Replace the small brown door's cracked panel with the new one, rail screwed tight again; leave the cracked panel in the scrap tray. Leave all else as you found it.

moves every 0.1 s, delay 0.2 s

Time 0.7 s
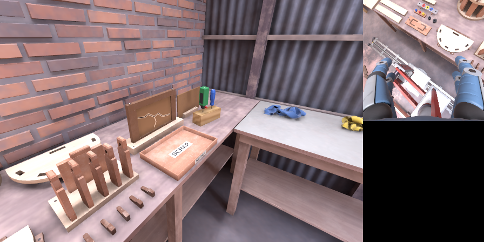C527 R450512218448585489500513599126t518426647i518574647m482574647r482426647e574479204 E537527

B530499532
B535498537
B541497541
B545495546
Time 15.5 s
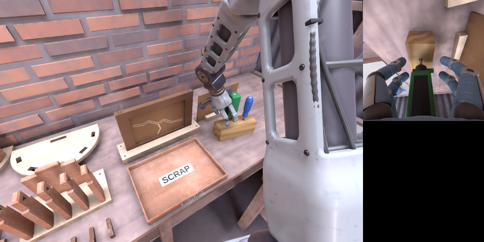C541 R546616389538591515463500593070t518457647i518543647m482543647r482459647e532490316 E488541

R511483501495470505500t500505500i500495500m500495500r500505500
R508492501495468505500t500509500i500491500m500491500
R505498500496467505500t500505500i500495500m500495500r500505500
R502503500498468504500t500505500i500495500m500495500r500505500
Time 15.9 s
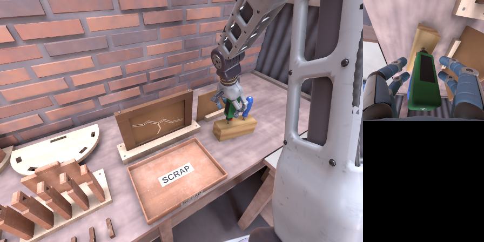C541 R550606389525595520432502573064t518460647i518540647m482540647r482461647e538483306 E488541

R501503500500479502500t500501500i500499500m500499500r500501500
R501502500500492501500t500508499i500488498m500488498r500510498
Rt500501500i500498500m500498500r500501500
Rt500504499i500494499m500494499r500507499
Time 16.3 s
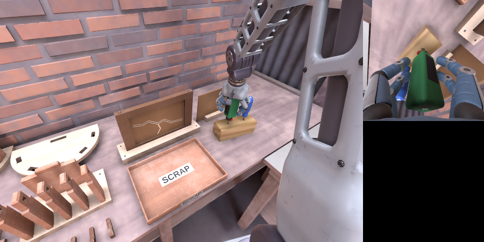C541 R551607389512596525410500544053t518466647i518535647m482535647r482465647e543482303 E488541

R500499500t500501501i500500501m500500501r500500501
R500498501500499500500t500504500i500496500m500496500r500504500
R501497503499498500500t500504501i500496501m500496501r500504501
Rt500505500i500495500m500495500
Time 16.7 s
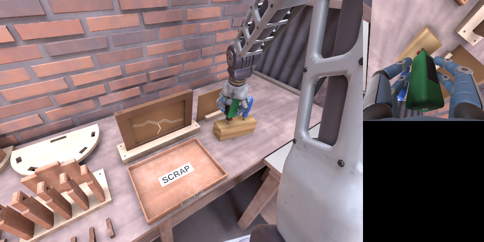C541 R551607389511596524410500544043t518470646i518529646m482529646r482471646e543482303 E488541

Rt500505500i500495500m500495500r500505500
Rt500505500i500495500m500495500r500505500
Rt500505500i500495500m500495500r500505500
Rt500500499i500499500m500495500r500505500
